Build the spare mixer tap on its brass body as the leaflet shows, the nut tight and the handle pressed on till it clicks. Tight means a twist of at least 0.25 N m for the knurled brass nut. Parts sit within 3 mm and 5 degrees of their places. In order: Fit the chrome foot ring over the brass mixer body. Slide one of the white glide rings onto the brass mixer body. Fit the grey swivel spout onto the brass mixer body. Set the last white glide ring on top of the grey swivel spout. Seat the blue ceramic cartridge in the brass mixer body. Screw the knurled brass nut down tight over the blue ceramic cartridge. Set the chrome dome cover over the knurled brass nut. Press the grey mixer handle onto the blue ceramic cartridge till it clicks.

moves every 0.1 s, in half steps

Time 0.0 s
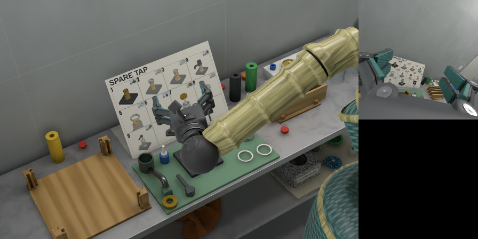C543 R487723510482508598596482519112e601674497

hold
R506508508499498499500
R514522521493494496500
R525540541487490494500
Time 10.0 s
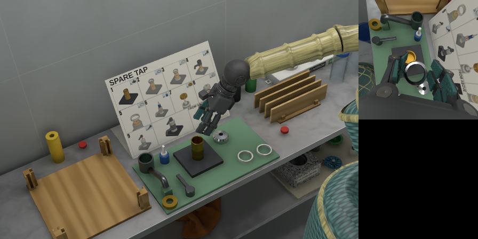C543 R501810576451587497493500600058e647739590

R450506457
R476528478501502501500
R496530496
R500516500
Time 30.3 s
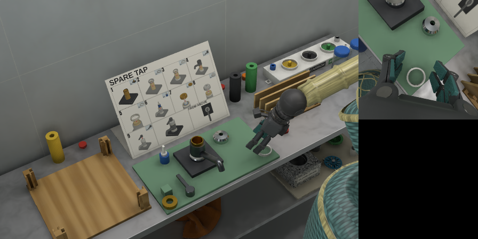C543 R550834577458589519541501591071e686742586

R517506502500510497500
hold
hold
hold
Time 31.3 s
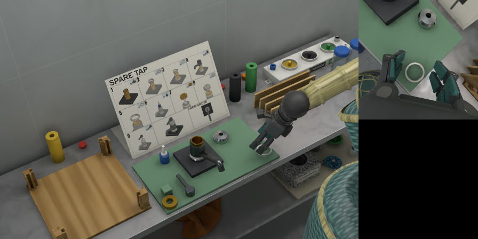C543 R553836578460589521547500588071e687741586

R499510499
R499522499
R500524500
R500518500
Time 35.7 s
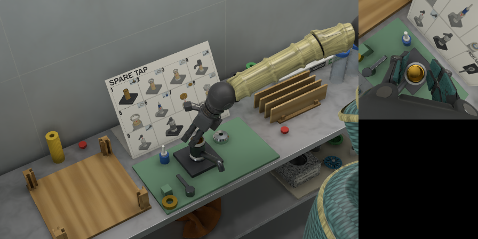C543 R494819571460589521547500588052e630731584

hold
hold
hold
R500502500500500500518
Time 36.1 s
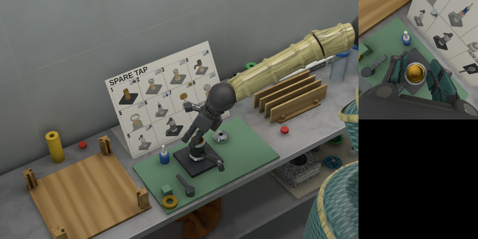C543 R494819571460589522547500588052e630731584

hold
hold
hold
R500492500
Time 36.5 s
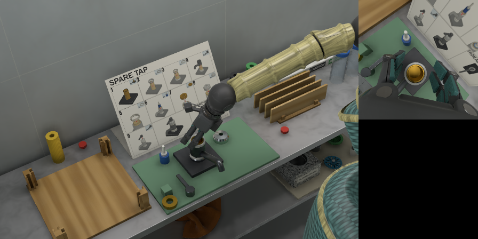C543 R494819571460589522547500588071e630731584

R499474499
R484466499500500500468
R457470499503500503500
R432488497503500506500
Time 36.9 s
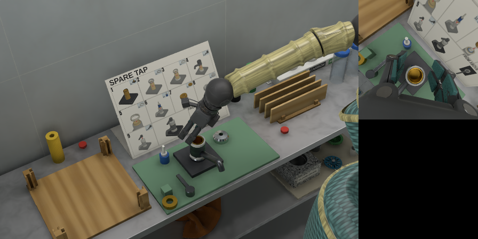C543 R490813571459588522547500588052e627729583

R416508497503500508500
R418520498503500508500
R422524499505500507500
R433518499505500507500
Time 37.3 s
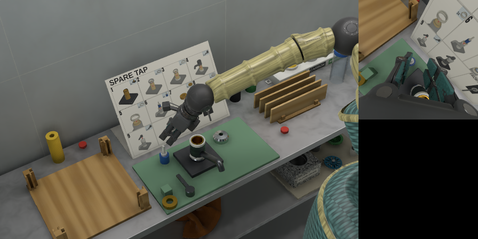C543 R473816571455586524547500588039e613733580

R453514498503500506500
R474508498502500504500
R490502499
hold
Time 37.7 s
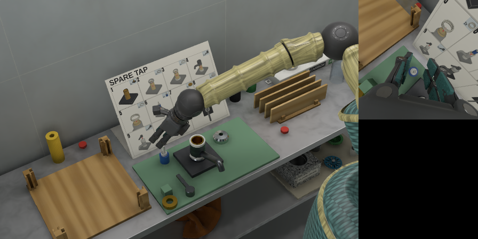C543 R466819571453584525547500588039e607735579

hold
R500500500
hold
hold
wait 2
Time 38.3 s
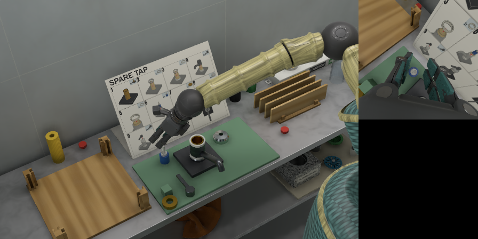C543 R466819571452584525547500588039e607735579

R500512500
R499526499
R499534499
R500534500
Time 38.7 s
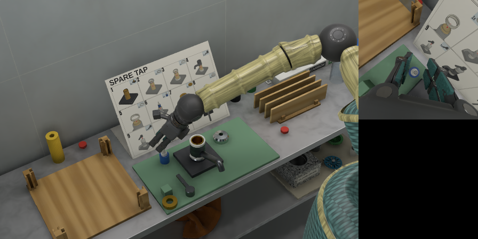C543 R466824571452584525547500588039e606737579

R500532500
R499530499
R499524499
R500518500
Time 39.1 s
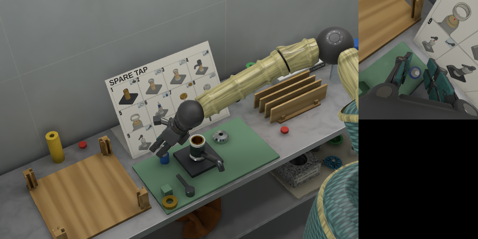C543 R466830571452584525547500588039e604740580

R501512499
R501506499
R500502500
hold
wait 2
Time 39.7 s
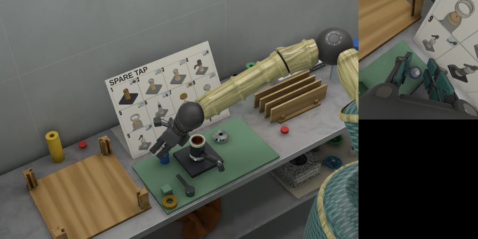C543 R466831571452584525547500588039e604741580

R500500500500500500462
hold
hold
hold
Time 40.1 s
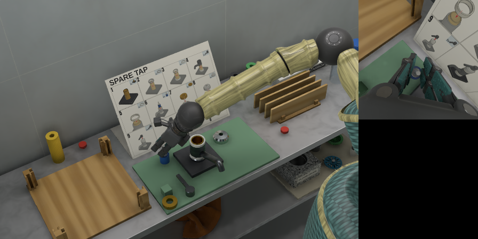C543 R466831571452584525547500588021e604741580

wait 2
R499488499500498500500
R500466497500492500500
R508442500500484500500
R523424499500474500500
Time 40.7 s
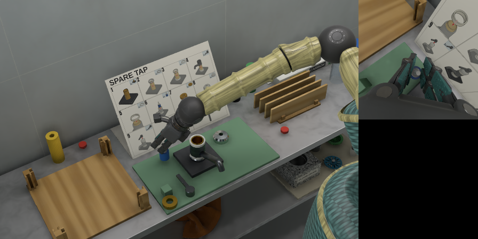C543 R466825570451584523542500591021e607739581

R542418498500468500500
R562420497500464500500
R575428495500462500500e603510532
R581428498499460499500
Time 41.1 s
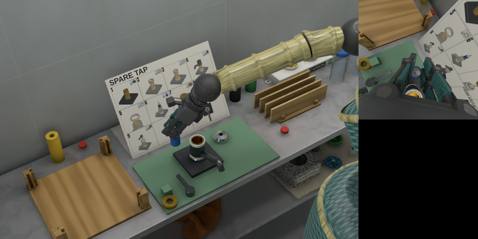C543 R478808570447584510517499599021e626737586

R579446499499460499500
R575472498499462499500
R555502496499470499500
R528526499499484499500
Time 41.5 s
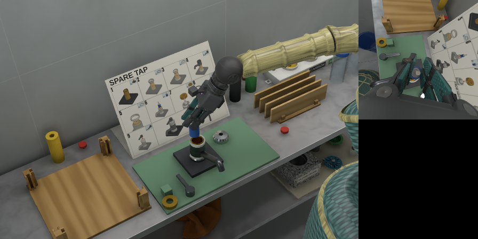C543 R494801570446584496491499600021e643743591

R507534498499494499500
R501518499500498500500
R501504499
hold
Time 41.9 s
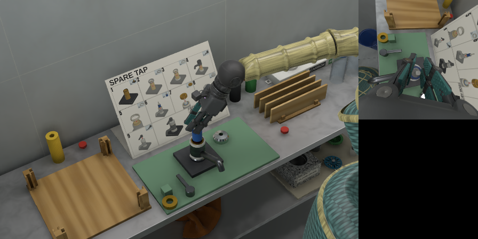C543 R495805569446584494488500599021e644746592

hold
hold
hold
hold
R500508500
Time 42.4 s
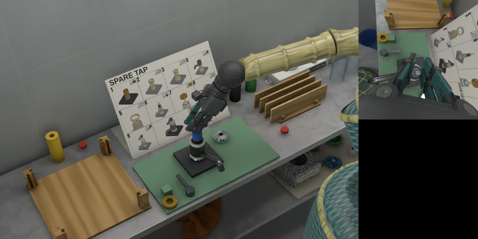C543 R495805570446584494488500599021e644746592

R500518500
R500526500
R500530500
R500536500
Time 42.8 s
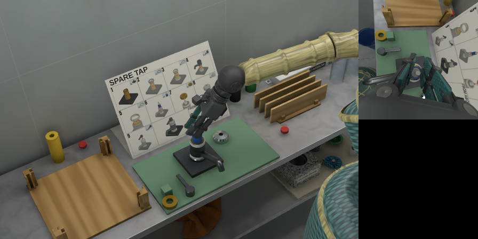C543 R495811570446584494488500599021e644748593

R500540500
R500536500
R501528499
R501518499
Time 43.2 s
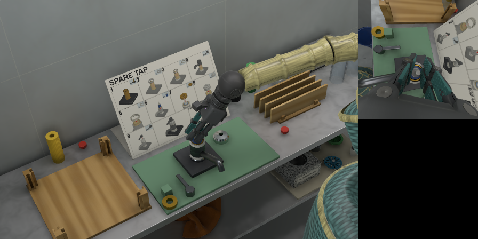C543 R495816570446584494488499599021e643750594

R500512500
R500506500
R500502500
R500500500
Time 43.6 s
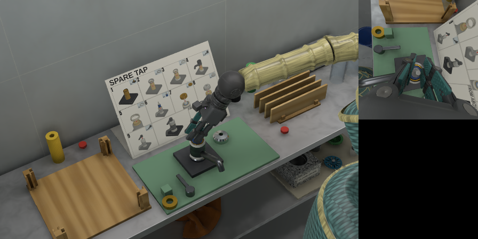C543 R495816570446584494488499599021e643750594

hold
hold
R500500500499500499517
hold
hold
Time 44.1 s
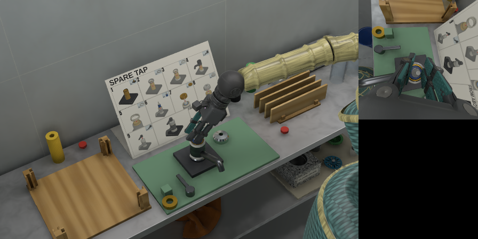C543 R495816570446584493488500599035e643751594

hold
R500488497503498500500
R501468499503496500500
R498458493503488497500
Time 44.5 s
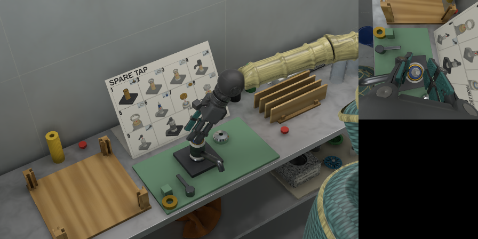C543 R495813570447584493486499599038e644749593

R494464486505478494500
R486482477510470492500
R483504468512466492500
R481516461512466492523
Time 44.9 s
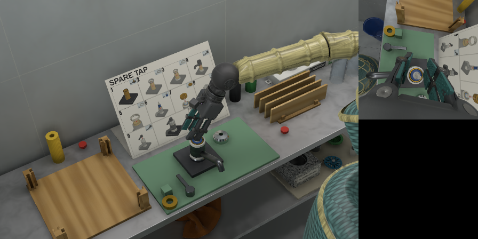C543 R493809565453587489466494594038e638749593

R481522461511466491500
R481522461511466491500
R483522463511466491500
R483520463511466491500
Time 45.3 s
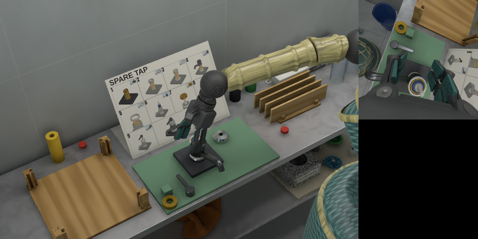C543 R489813557462591485443490582061e628751592

R481520461510466492500
R483522463510466492500
R483522463512466492500
R483520463512466492500
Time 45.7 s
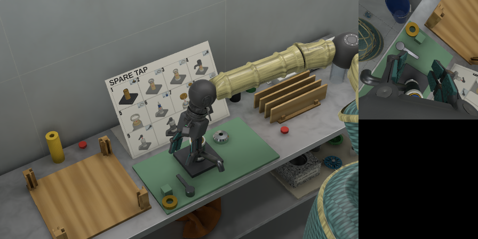C543 R485818548471594484424487563061e617753590

R481520461511466491500
R483520463511466491500
R483522463510466492500
R483522463510466492500
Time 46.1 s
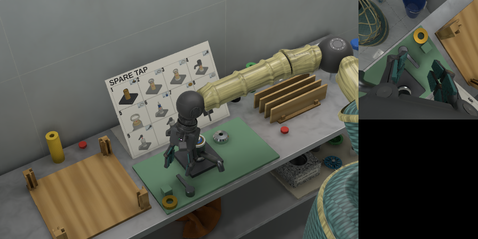C543 R481823540481597486409488540061e606754586

R481520464512466492500
R480520463512466492500
R481520461511466491500
R484522464511466491500
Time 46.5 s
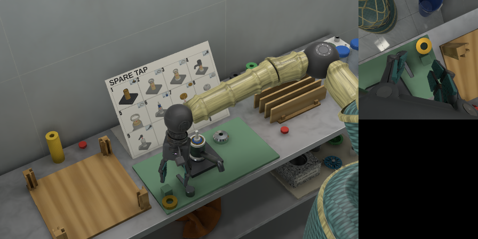C543 R477827532491599490401492514061e594755581

R483522465512466492500
R483522465511468494500
R483520465510470492500
R489524474508474494500
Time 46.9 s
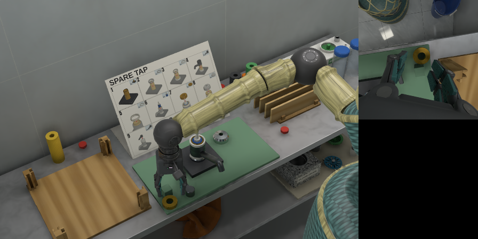C543 R474832524498600497401498489061e584755575

R492528485507480495500
R498524493504488498500
R500512497
hold
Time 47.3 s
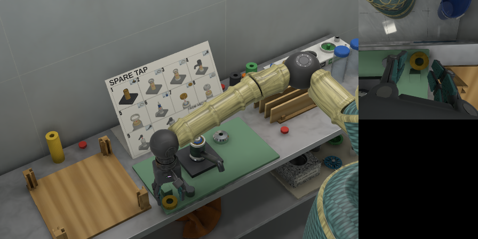C543 R473837522500600500402500479061e580757573

R500500500500500500500
hold
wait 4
R500514497
R498526493
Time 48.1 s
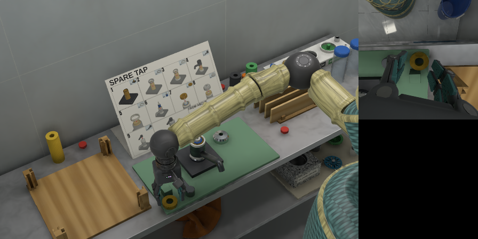C543 R473838522500600500402500479061e580757573

R497526494
R499518499
R501510501
R501506499
